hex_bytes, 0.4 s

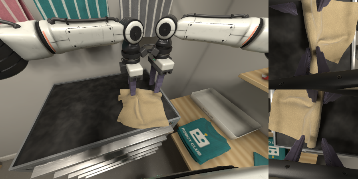R 103 321 342, 0 100 0, -28 0 96, 51. L -10 323 309, 0 100 0, 28 0 -96, 17. Base. Head -8 45. Camera 1373, 0 71 71, 100 0 0

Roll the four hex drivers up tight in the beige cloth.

8197FE8D480080080090B7E17F8929800800800E30800800800800800
